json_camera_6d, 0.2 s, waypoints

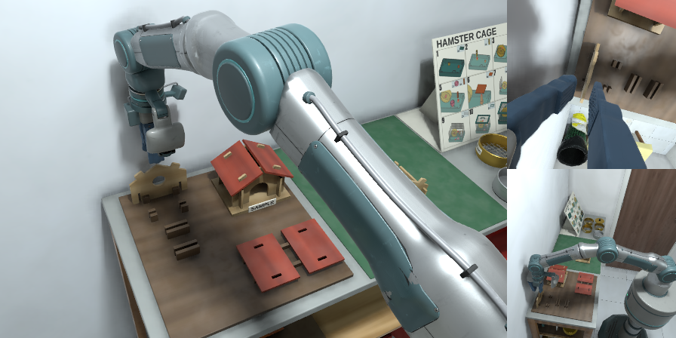R -209 -29 975, -4 74 67, 44 62 -65, 23. Base. Camera 778, 5 -74 -67
{"arm": {"position": [-0.209, -0.029, 0.975], "rotation": [0.897, -0.266, 0.352, 0.439, 0.618, -0.652], "gripper": 0.023}, "base": [0.000, 0.000, 0.000]}

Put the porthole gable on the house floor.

{"arm": {"position": [-0.206, -0.029, 0.974], "rotation": [0.897, -0.266, 0.352, 0.439, 0.619, -0.652], "gripper": 0.023}, "base": [0.000, 0.000, 0.000]}
